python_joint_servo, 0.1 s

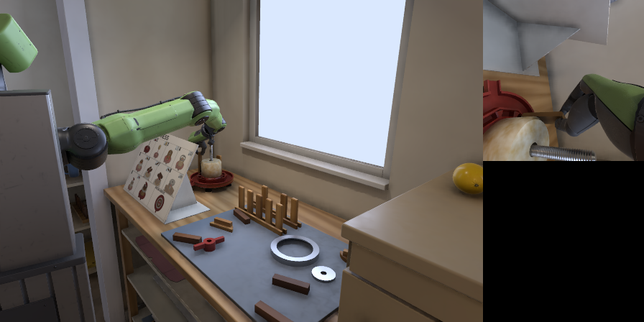R joints -35 108 58 43 54, 519 -639 153, 46 -33 -82, 67 74 7, 0, tips 16 35 124, 16 55 125, 7 45 63, -10 43 55. Torso joints 590. Camera -813 -149 529, 85 -45 -28, -47 -88 0
arm.servo_j([-0.616, 1.883, 1.014, 0.747, 0.948])
arm.gripper.move(0.000)
arm.move_thumb(0.016, 0.035, 0.124)
arm.move_index(0.016, 0.055, 0.125)
arm.move_middle(0.007, 0.045, 0.063)
arm.move_ring(-0.010, 0.043, 0.055)
torso.move(0.590)

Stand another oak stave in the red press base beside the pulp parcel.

arm.servo_j([-0.631, 1.881, 1.033, 0.710, 0.936])
arm.move_thumb(0.018, 0.047, 0.120)
arm.move_index(0.018, 0.044, 0.121)
arm.move_ring(-0.010, 0.043, 0.056)
